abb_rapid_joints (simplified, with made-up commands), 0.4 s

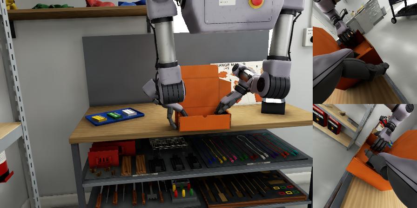R joints -11 -8 110 28 -96 -82, 315 -134 835, 0 -2 -100, 10 99 -2, 0, tips 56 104 74, 24 86 125, 5 87 128, -14 86 122, -40 102 103. L joints -5 -5 100 36 -96 -90, 335 125 813, 0 -7 -100, 6 100 -7, 36, tips 77 -29 107, 24 -82 124, 5 -78 124, -14 -85 122, -39 -101 104. Torso joints 566. Base. Camera -854 327 1214, 97 -8 -23, -10 -99 -4
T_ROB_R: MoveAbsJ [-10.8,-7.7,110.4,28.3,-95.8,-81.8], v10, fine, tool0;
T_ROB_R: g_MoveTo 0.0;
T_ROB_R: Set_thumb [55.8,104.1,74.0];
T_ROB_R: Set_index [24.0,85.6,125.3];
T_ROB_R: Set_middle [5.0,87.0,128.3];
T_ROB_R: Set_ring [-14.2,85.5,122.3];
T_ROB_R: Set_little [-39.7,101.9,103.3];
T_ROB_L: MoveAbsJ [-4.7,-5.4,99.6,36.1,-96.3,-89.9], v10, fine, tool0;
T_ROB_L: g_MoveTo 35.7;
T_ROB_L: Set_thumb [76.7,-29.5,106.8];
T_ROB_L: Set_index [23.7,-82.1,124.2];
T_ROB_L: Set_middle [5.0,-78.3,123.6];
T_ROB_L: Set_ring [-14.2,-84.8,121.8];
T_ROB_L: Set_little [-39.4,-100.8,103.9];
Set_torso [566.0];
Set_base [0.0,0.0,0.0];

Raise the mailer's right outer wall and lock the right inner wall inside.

T_ROB_R: MoveAbsJ [-10.7,-6.9,110.3,27.9,-95.8,-81.8], v20, fine, tool0;
T_ROB_R: Set_thumb [55.0,104.7,74.0];
T_ROB_R: Set_index [23.4,77.9,125.1];
T_ROB_R: Set_middle [5.0,77.9,128.4];
T_ROB_R: Set_ring [-13.3,74.0,121.2];
T_ROB_R: Set_little [-39.7,101.6,103.0];
T_ROB_L: MoveAbsJ [-5.4,-7.2,100.2,32.1,-95.5,-88.8], v40, fine, tool0;
T_ROB_L: g_MoveTo 31.7;
T_ROB_L: Set_thumb [76.6,-29.5,106.8];
T_ROB_L: Set_index [23.6,-77.1,124.8];
T_ROB_L: Set_middle [5.0,-75.0,124.1];
T_ROB_L: Set_ring [-14.2,-84.7,121.8];
T_ROB_L: Set_little [-39.6,-101.8,102.9];
Set_torso [565.1];
Set_base [-0.1,0.0,0.0];
